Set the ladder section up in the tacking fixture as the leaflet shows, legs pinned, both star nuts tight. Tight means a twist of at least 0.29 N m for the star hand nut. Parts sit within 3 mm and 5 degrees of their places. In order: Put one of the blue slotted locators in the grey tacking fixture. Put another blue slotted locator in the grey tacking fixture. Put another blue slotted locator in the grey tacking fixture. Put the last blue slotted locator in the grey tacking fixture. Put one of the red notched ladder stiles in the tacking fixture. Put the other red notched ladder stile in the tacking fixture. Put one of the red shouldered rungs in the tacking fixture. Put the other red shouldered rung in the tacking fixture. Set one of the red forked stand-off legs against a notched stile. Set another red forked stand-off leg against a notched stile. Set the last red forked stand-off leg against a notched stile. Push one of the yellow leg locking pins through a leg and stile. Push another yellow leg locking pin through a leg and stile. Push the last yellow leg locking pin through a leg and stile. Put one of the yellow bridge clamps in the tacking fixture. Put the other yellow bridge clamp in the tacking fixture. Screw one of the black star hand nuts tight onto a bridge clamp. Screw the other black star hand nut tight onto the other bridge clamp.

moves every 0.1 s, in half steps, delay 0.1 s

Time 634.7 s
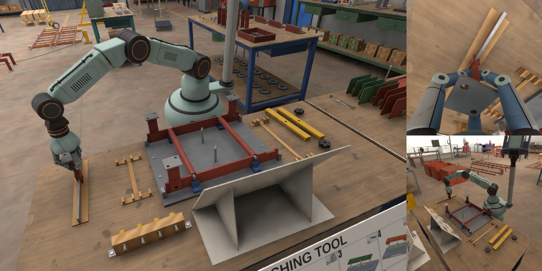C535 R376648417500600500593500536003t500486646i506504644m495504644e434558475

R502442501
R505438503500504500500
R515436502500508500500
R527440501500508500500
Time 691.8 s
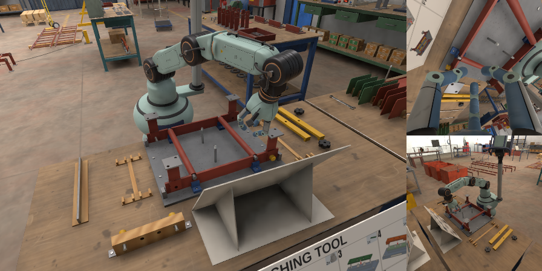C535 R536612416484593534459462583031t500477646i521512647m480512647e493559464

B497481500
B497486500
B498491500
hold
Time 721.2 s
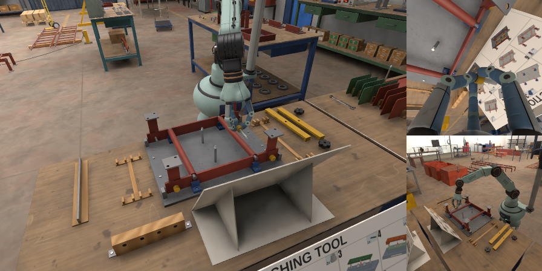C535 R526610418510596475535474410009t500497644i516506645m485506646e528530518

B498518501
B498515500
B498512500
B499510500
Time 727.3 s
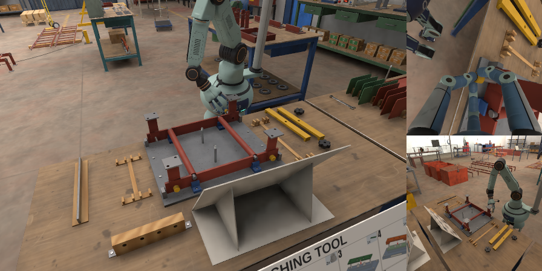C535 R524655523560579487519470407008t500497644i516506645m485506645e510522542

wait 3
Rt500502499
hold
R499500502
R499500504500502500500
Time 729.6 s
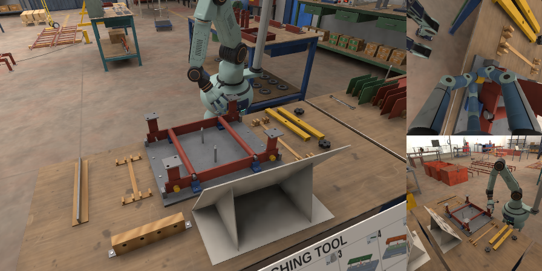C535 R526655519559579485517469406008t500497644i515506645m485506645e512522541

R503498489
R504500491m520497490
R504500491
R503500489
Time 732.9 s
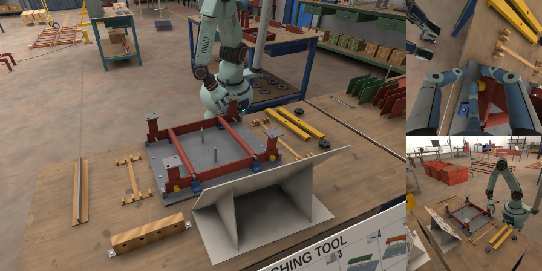C535 R531653518557581489517475405031t500476646i521511647m479510647e518520542

R500500500m501503500
hold
Rm501504500
R500500500
R490492509
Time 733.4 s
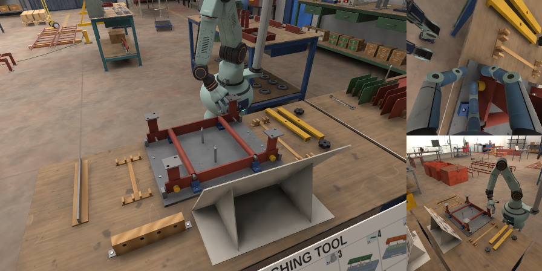C535 R531653517558581488517474405031t500476646i521511647m480510646e518520542

R477480521
R468474527m499500500
R466472530m499499500
R477468521502500501500
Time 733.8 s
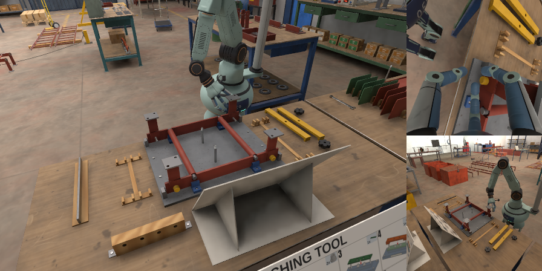C535 R525648522558581488517474405031t500476646i521512647m480513646e517518546

R490460509505502503500m500499500
R498440501508506506500
R500420500512508507500
R503422497512508507500
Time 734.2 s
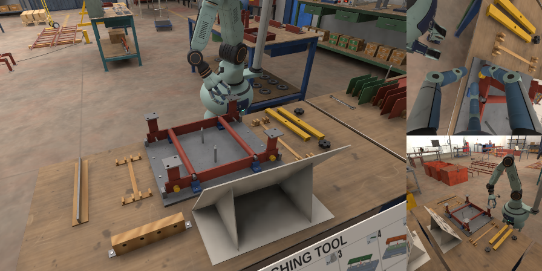C535 R523634524554584490514480403031t500476646i521512647m480512646e529510560

R504438491510508508500
R506446478510510508500
R511450464510512508500
R517454446513514511500
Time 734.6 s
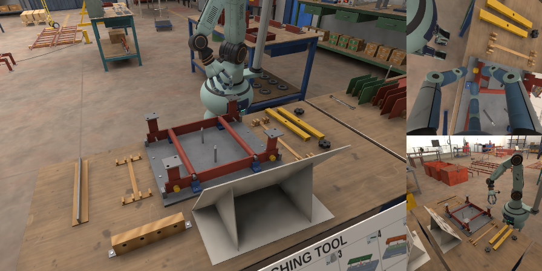C535 R524623521549587493508487401031t500476646i521512647m480512646e537507568

R520462428516514512500
R524474419516516512500
R525484417514520515500
R528490412515522517500
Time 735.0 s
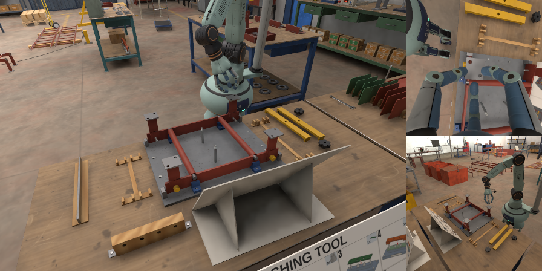C535 R529616503537593500496501400031t500476646i521512647m480512646e540508567

R531494405515524519500
R531498397514526521500
R532500394514526521500
R532500394514526521500
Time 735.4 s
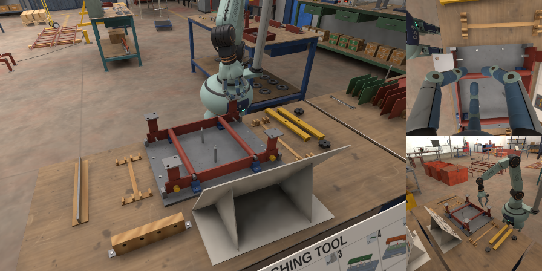C535 R536615481523597506476512404031t500476646i521512647m480512646e539512552

R532502394512528524500
R534502394511526524500
R534502394508524523500
R532502394506524521500
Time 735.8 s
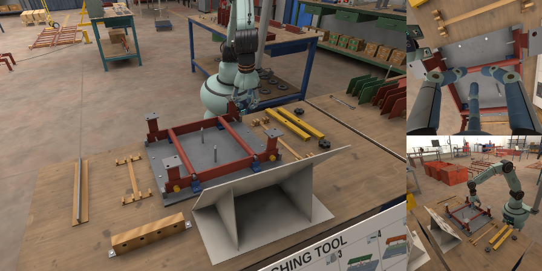C535 R542615461509599513458515410031t500476646i521512647m480512646e541520537

R532502394505522519500
R531502397505520517500
R528502402504516515500
R522502420501512512500
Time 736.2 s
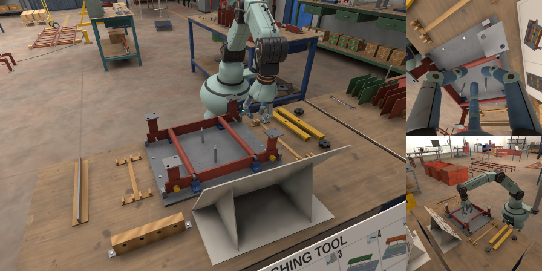C535 R548615438497598517443512419031t500476646i521512647m480512646e545539516

R515502440500508508500
R508502467
R501502489500502500500
hold
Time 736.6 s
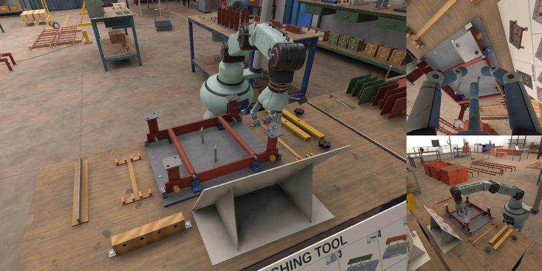C535 R551615427492598519438510422031t500476646i521512647m480512646e548560502

R498500501
hold
hold
hold
B501498500
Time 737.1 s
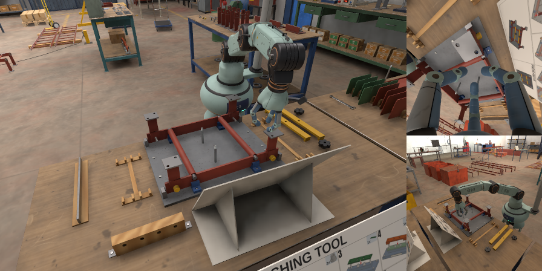C535 R551615427493598518438510422031t500476646i521512647m480512646e548561502

B502494500
B503490500
B504486500
B504483500
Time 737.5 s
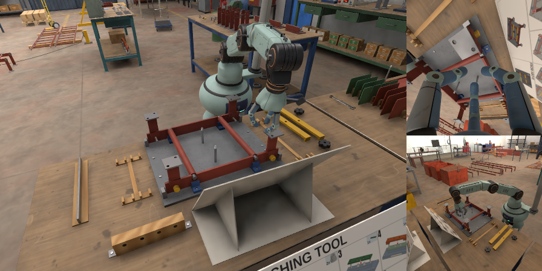C535 R549615425492598518438510422031t500476646i521512647m480512646e546561500

B505480500
B507477499
B508474499
B508471500
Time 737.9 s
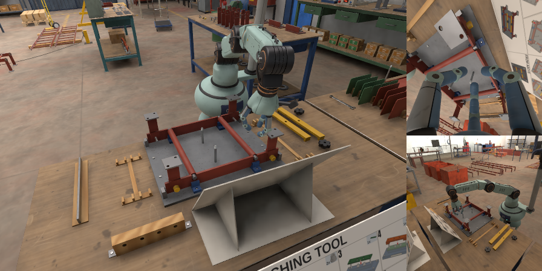C535 R541615419492598518438510422031t500476646i521512647m480512646e539561495

B509469500
B509468499
B510466499
B510464500
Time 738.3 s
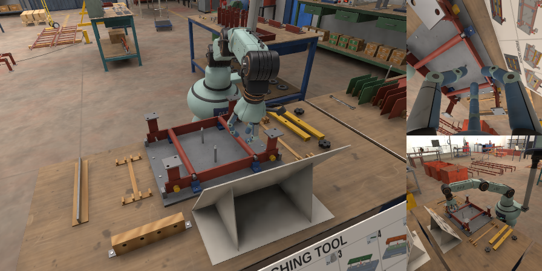C535 R527615409493598518438510423031t500476646i521512647m480512646e524561484

B511463500
B511462500
B511462499
B511462499
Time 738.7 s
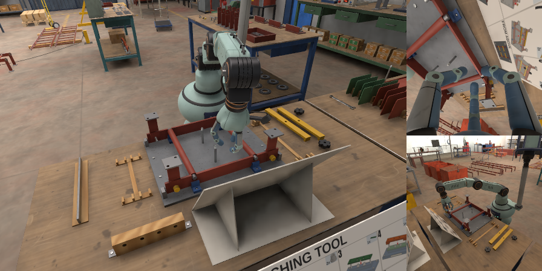C535 R515615400493598518438510423031t500476646i521512647m480512646e514561476

B511462499
B510464500
B510465500
B510466500
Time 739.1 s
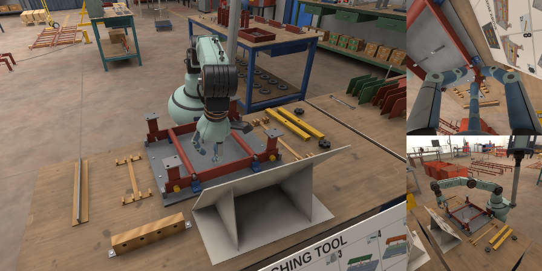C535 R501615389493598518437510423031t500476646i521512647m480512646e500561465

B509467499
B508469499
B508473500
B507476500
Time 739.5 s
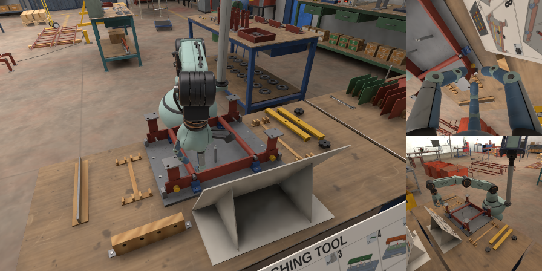C535 R489615380493598519437510423031t500476646i521512647m480512646e488561456

B507478500
B506481500
B504484500
B503488500
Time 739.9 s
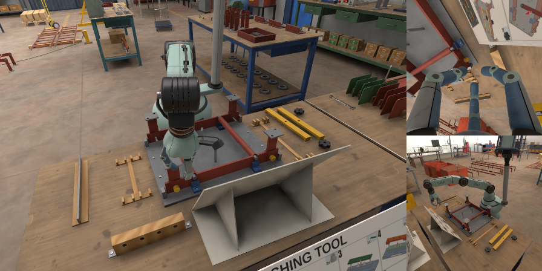C535 R481615374493598519437510423031t500476646i521512647m480512646e480561450

B502492500
B501495500
hold
hold
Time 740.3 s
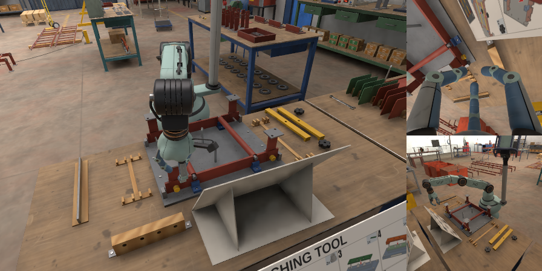C535 R479615373493598519437510423031t500476646i521512647m480512646e476561448

hold
hold
hold
R496500507
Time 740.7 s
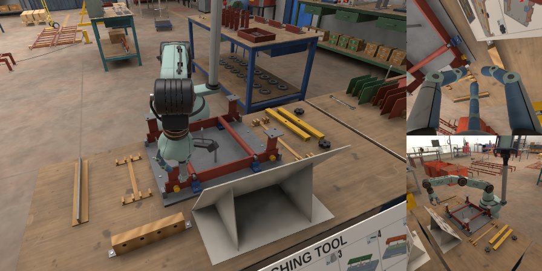C535 R479615373493598518437510423031t500476646i521512647m480512646e476561448

R493504514
R494516510
R496536501
R497564495
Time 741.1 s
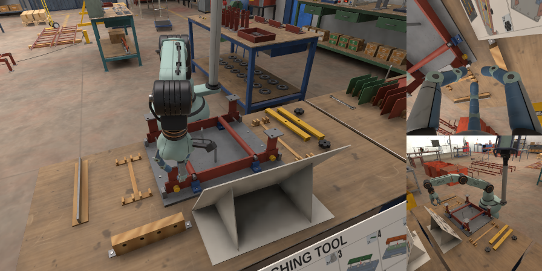C535 R478618375493598518437510423031t500476646i521512647m480512646e476556450

R498580492
R500580492
R501570496
R499554502
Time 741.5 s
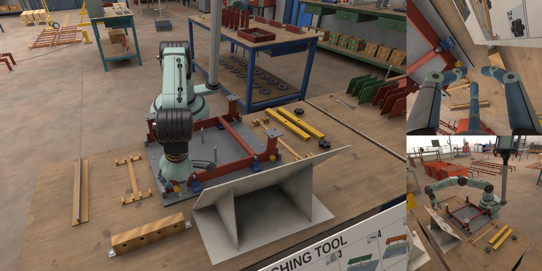C535 R477634373493598519437510423031t500476646i521512647m480512646e476561448

R496544509
R493550520
R489558528
R488550526
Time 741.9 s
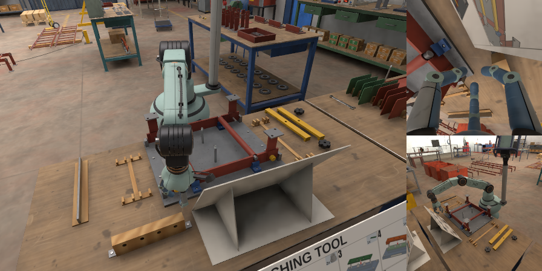C535 R476648377493598519437510423031t500476646i521512647m480512646e476559448

R493538519
R497520511
hold
hold
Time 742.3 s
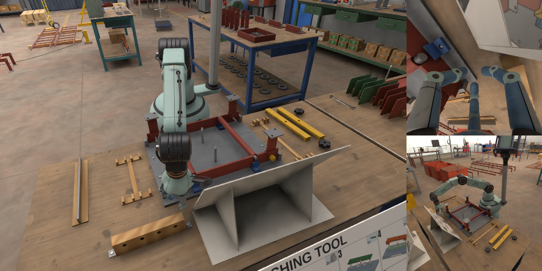C535 R475653380493598519437510423031t500476646i521512647m480512646e475558449

hold
R500506508509502504500
R501512518520502507500
R502516522523500508500
R501512520520500507500
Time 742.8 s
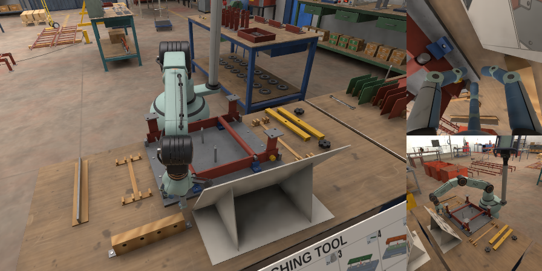C535 R475654382490596526436514424031t500476646i521512647m480512646e476562447

R501506512
R501502504504500501500
hold
hold
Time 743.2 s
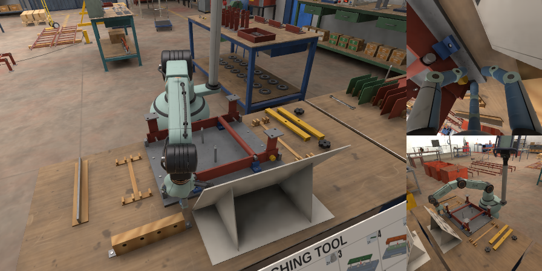C535 R475656385488593535436519426031t500476646i521512647m480512646e477567445

R504502499
R508502498
R515502500
R519504501
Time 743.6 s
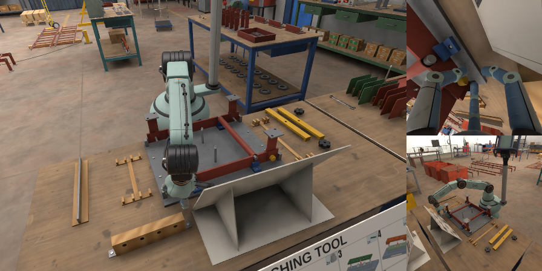C535 R476656385487593535436519426031t500476646i521512647m480512646e477568445

R518504504
R512502507
R506500509
R503498510
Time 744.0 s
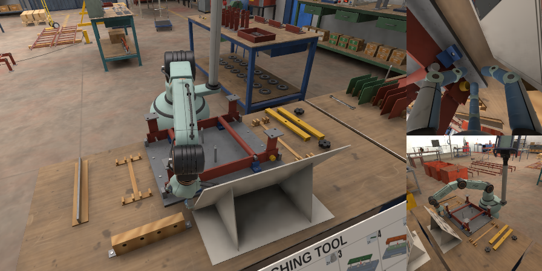C535 R479657386487593535436519426031t500476646i521512647m480512646e479567445

R500496508
R498496507
hold
hold
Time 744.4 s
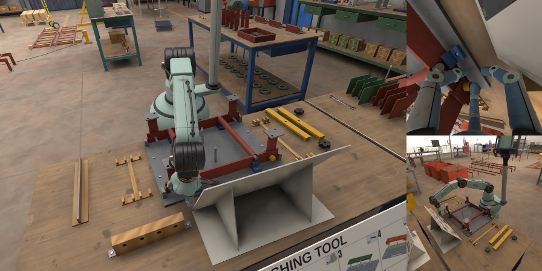C535 R479656388488593535436519426031t500476646i521512647m480512646e479565446

hold
hold
R499500502
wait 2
Rm498499501
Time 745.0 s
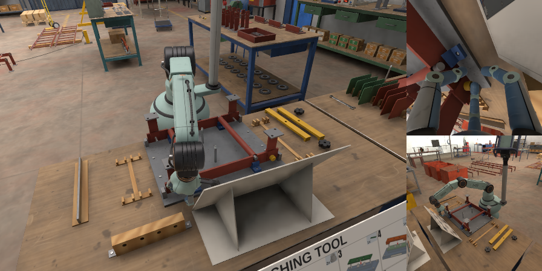C535 R479656388487593535436519426031t500476646i521512647m481512646e479564446

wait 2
R491486488m497499501
R483472476
R479464468m499500500
R477464467
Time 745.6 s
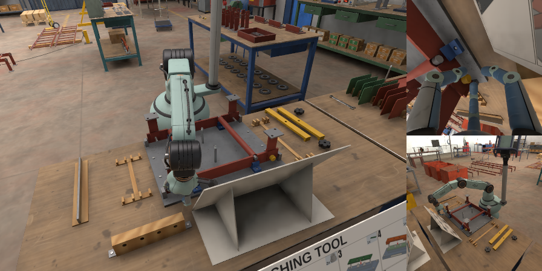C535 R477652385488593535436519426032t500476646i521512647m479511647e478566446

R477466469m501501499
R483466474
R489464490
R495462503
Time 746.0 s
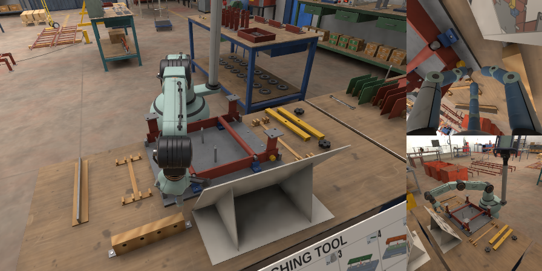C535 R472644378488593535436519426031t500476646i521512647m480512646e475573443

R500464500
R500474494
R500488494
hold
